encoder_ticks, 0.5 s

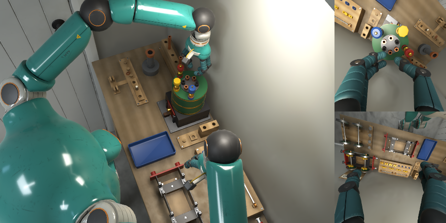R joints 126 98 -73 120 128 -109 -34, 295 -303 405, 1 -1 -100, 0 100 -1, 126, tips 0 -75 146, 12 74 147, -12 74 147. L joints 136 30 -128 60 -33 77 140, 560 63 289, 0 2 -100, -25 97 2, 16, tips 0 17 145, 12 -16 147, -12 -16 147. Torso joints 472. Base. Camera 30 -445 1277, 31 38 -87, 80 -61 2
3481,3166,1215,3419,3510,807,1664,126,0,-75,146,12,74,147,-12,74,147,3594,2388,591,2731,1668,2923,3636,16,0,17,145,12,-16,147,-12,-16,147,472,0,0,2048

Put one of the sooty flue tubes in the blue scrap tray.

3480,3166,1215,3419,3510,807,1664,126,0,-75,146,12,74,147,-12,74,147,3597,2340,564,2690,1715,2925,3826,16,0,17,146,12,-16,147,-12,-16,147,472,0,0,2048
